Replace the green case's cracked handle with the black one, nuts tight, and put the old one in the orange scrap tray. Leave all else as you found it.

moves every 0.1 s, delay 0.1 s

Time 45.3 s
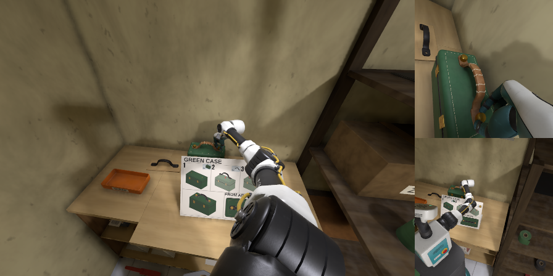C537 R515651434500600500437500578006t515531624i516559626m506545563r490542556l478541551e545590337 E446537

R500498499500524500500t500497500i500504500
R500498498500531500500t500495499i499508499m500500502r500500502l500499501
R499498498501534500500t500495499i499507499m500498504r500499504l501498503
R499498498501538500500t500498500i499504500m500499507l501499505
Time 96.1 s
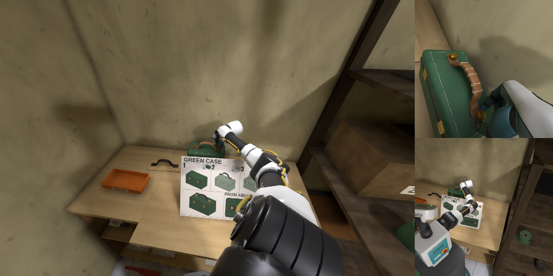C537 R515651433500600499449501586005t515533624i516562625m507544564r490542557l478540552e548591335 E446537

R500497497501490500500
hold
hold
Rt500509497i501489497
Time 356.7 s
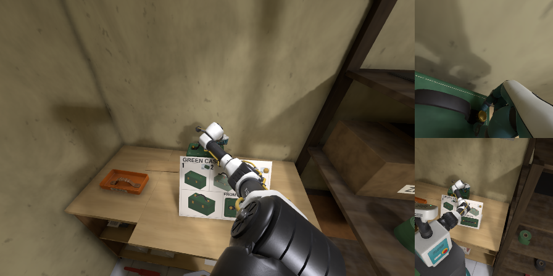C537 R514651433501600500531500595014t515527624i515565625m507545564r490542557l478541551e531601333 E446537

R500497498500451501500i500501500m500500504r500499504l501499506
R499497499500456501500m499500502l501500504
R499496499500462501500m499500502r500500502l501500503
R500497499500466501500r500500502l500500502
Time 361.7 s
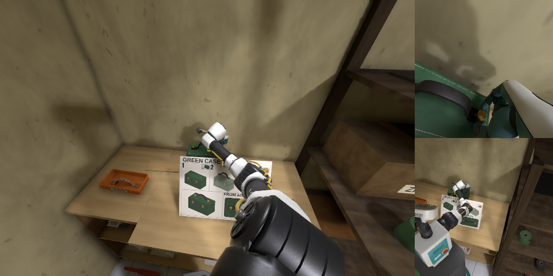C537 R514651433501600500518500598015t515527624i515568625m507544568r490540561l478540555e539600332 E446537

R499497498500458501500m500500502r500500502
R500497499500463501500m499500502r500500502
R500497499500466501500r500500502l500500501
R500497499500468501500m500500502r500500502
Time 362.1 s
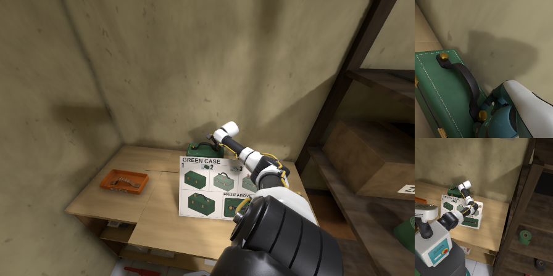C537 R513651432501600500461501592014t515527624i515568626m507543572r490540564l479539559e549593334 E446537

R500497499500477501500
R499498498500488500500
R499498497
hold
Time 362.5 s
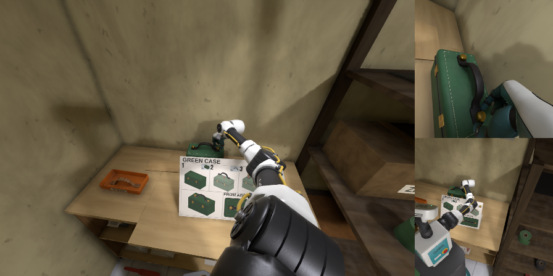C537 R514650433500600500434500575014t515527624i515568626m507543574r490540566l478539559e545589337 E446537

hold
R501498498t500507501i500493500
Rt500510501
R500498499500501500500t500504500i500493499
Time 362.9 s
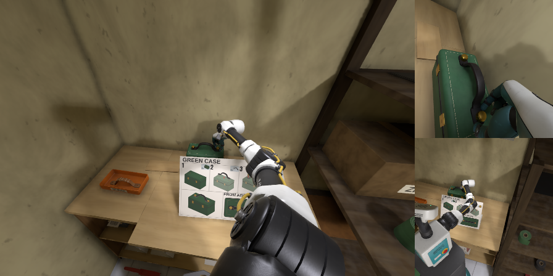C537 R514650432501600500434500575012t515528624i515566626m507543574r490540566l479539559e545589337 E446537

Rt500503499
Rt500506498i501492498m500500499
R500498497501503500500t501512496i502488496m500500497r500500497l501500497
R501497497501513500500t502516495i503484495
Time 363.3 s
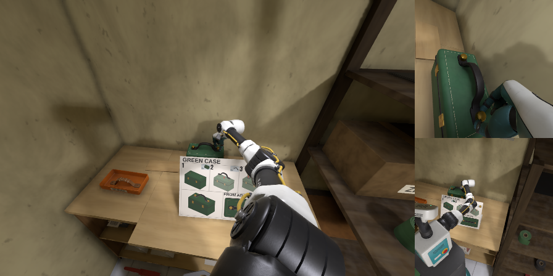C537 R514651433501600500434501575006t515532625i515562626m507543574r490540566l479539559e545590337 E446537

R501497497500524500500m500500497r500500497
R500497498500531500500m500500497r500500497l501500497
R499497498500534500500t502514496m500500497
R499497498501539500500m500500497r500500497
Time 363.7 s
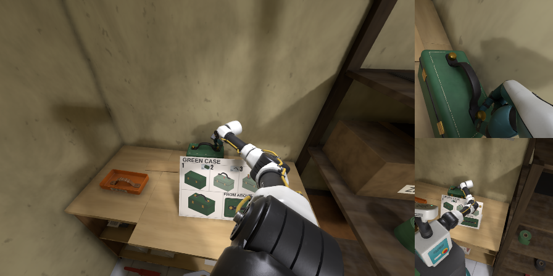C537 R514651432501600500456500590004t515533624i516561626m507543570r490540562l479539556e549592334 E446537

R500498498501543500500m500500497r500501497l500500498
R500498498501548500500
R500498499500554500500m500500497r500501498l500501498
R500497499500553500500
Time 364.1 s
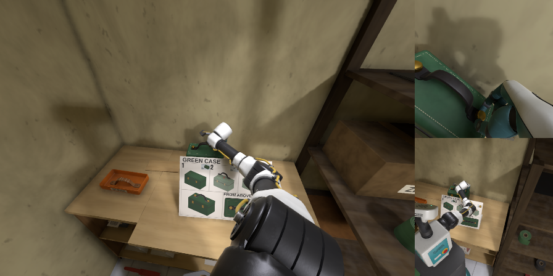C537 R514651433500600500510500599004t515533624i516561626m507544567r490540559l479539553e542599332 E446537

R500497499500544499500m500500497r500501498
R500497498500536499500i501486495m500501498l500501499
R501497498500532499500
R500497498500522500500m500501499r499501499
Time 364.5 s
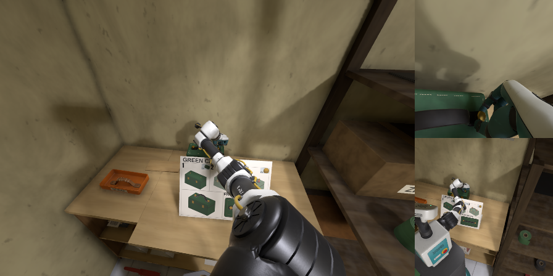C537 R514651433500600500566500575005t515532625i516560626m507544563r490541557l479540552e520599335 E446537

hold
R501497497501502500500
R501497497
hold
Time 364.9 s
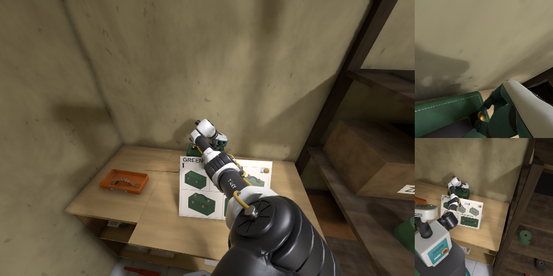C537 R514651433500600500579500561005t514532625i515560625m507545563r490542556l478541552e511594337 E446537

Rt502509497i501492497
Rt500502500i500499500
R501497498500496500500t500498500i500502500
R501497498500485500500t500496500i500503500
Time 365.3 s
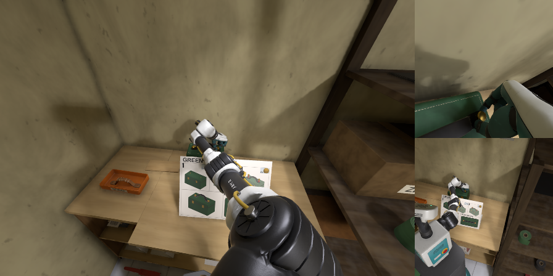C537 R514651433500600500579500561007t514531625i515562626m507545563r490542556l478541552e511594337 E446537

R501498497500474500500t501494500i500506500m500500502r500499501l500500501
R501498497500468500500t501494500r500497503l500499504
R501498497500462500500t501497500m500499507r500499506l500499503
R500498498500451500500i500501500m499500506l501498506
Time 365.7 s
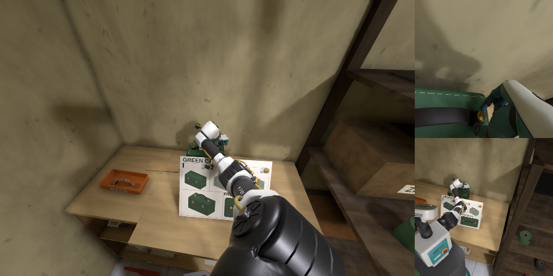C537 R514650433500600500554499584016t515525625i515567626m507545564r490540558l478540554e523600334 E446537

R499498497500446500500t500501500m499499504r500500504l501499504
R499497497500449500500m500500502l501499504
R499497498500454501500m500500502r500500502
R500497499500459501500m500500502r500500502
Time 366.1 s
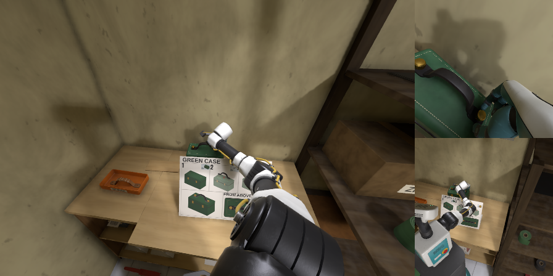C537 R513651432501600500491500600015t515526625i515568626m506544570r490540563l479539559e544598332 E446537

R500497499500463501500m500500502r500500502
R500498499500466500500m500500502r500500502
R500497499500469501500m500500502
R500497498500479501500m500500502
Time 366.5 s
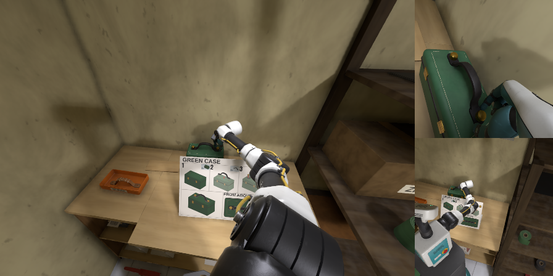C537 R514651433501600500445500583015t515526625i515568626m506544572r490540566l479539559e548592335 E446537

R499497497500490500500m500500502
hold
hold
hold
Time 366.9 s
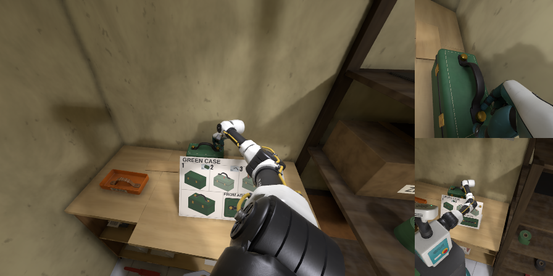C537 R514650433501600500434500575015t515526625i515568626m506543574r490540566l479539559e545590337 E446537

Rt500507500i500494500
R500498498
Ri500493500
R500498498500501500500t500506499i501493499
Rt500506498i501493498m500500499r500500499
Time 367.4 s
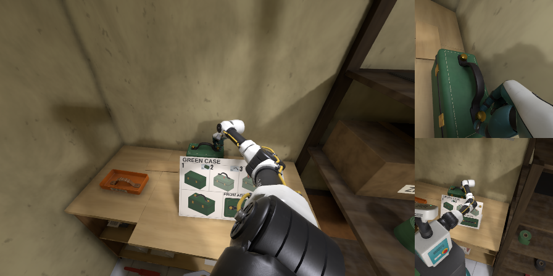C537 R514650433501600500434500575007t515531625i515563626m506543574r490540566l479539559e545590337 E446537

R500498497500503500500t501511496i502489496m500500497r500500497l500501498
R500498497500513500500t501515495i502485495l501500497
R500498498500524500500m500500497r500500497l501500497
R500497498501531500500i502485495m500500497r500500497l501501497
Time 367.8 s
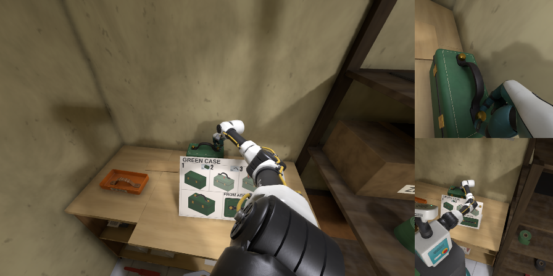C537 R514651432501600500439500579005t515533624i516561626m506544572r490540564l479539558e546590336 E446537

R500497498501534500500t502514496m500500497r500500497l501500497
R500497498501539500500m500500497r500500497l500500498
R500497498500543500500m500500497r500501497l500500498
R500498498500548500500
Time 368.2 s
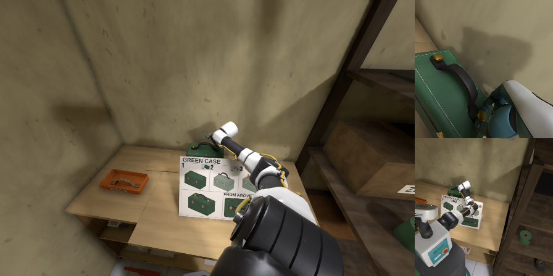C537 R514651433500600500479500598005t515533624i516561626m507544569r490540560l479539554e547595332 E446537

R500498499500555500500m500500497r500501498l500501498
R500497499501553500500
R500497498501543499500i502486495m500500497r500501498
R501497498500535499500
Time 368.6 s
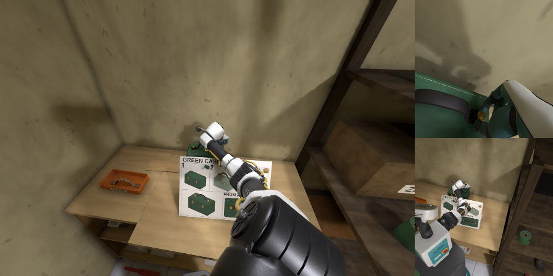C537 R514651433499600500546500589005t515533624i516561626m507544565r490541558l479540552e530601333 E446537

R501497498500532499500t502515495m500501498l500501499
R500497498500522499500
Rr499501499
R501497497500502500500
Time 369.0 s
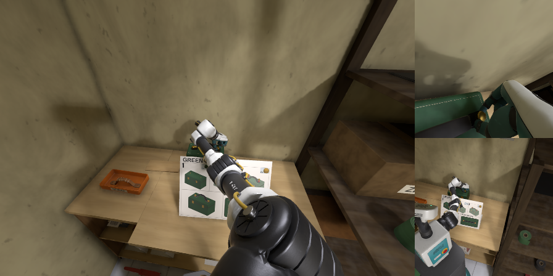C537 R514651433500600500578500563005t514533624i515560625m507545563r490542557l478541551e512595337 E446537

R501497497
hold
Rt501509498i501492498
Rt500502500i500499500
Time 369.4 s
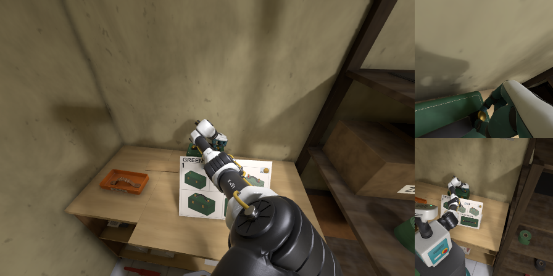C537 R514651433500600500579500561006t514532624i515561625m507545563r490542556l478541551e510594337 E446537

R501497498501495500500t500498500i500502500
R501497498500484500500t500496500i500503500
R501498497500474500500t501494499i500505499m500500502r500499501l500499501
R501498497500469500500m500500504r501497503l500499504
R501498497500462500500m500500505r500499506l500499503
